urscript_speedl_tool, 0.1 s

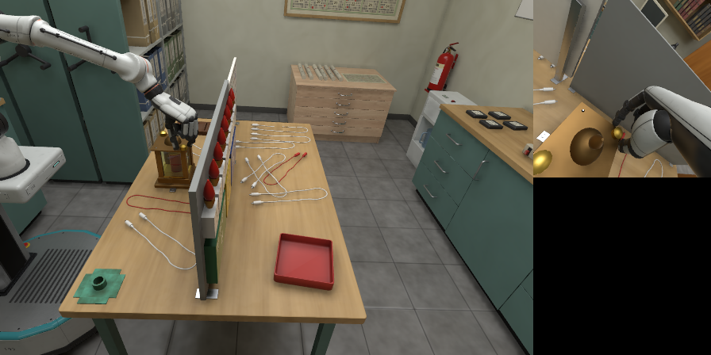R -273 561 996, -2 100 -9, 100 2 1, 8, tips 4 45 177, 38 86 179, 9 63 99, -14 59 88, -30 57 80. Base. Camera 753, 3 57 82, 100 -6 0

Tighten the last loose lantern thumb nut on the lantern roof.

speedl(in_tool([0.000, 0.000, 0.000, 0.00, 0.00, 0.00]), a=5)
rq_move(255)
set_thumb([0.044, 0.048, -0.009])
set_index([-0.036, -0.050, -0.010])
set_middle([0.000, 0.000, 0.000])
set_ring([0.000, 0.000, 0.000])
set_little([0.000, 0.000, 0.000])
set_base([0.000, 0.000, 0.00])
